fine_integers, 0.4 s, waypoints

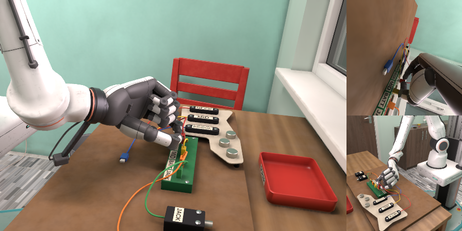R 602 29 824, 92 6 -38, -5 100 4, 0, tips 24 50 155, 26 80 157, 9 64 89, -14 61 80, -31 59 72. Base. Camera 645 -515 1106, -12 91 -40, 99 15 6
60226,2859,82431,-205,19570,701,27,2429,5018,15476,2612,7951,15709,923,6401,8894,-1401,6057,7972,-3112,5915,7232,0,0,0

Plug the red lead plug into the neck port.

60596,3031,82442,-199,19575,695,32,2553,5566,15229,2682,7545,15504,923,6412,8899,-1492,6097,7958,-3037,5882,7237,-40,0,0
